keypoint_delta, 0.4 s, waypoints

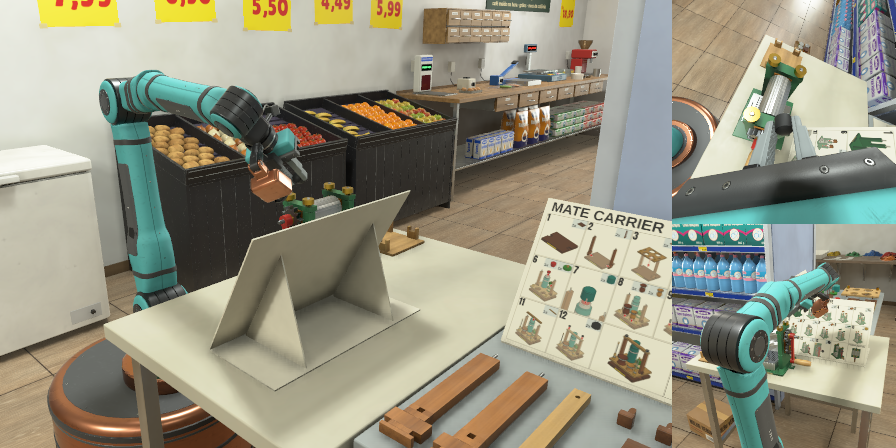R -90 312 1288, 49 71 50, 87 -41 -27, 23. Base. Camera 1401, 0 31 95, 100 0 0

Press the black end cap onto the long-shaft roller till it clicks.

R413577457569443502524459505 B500500500
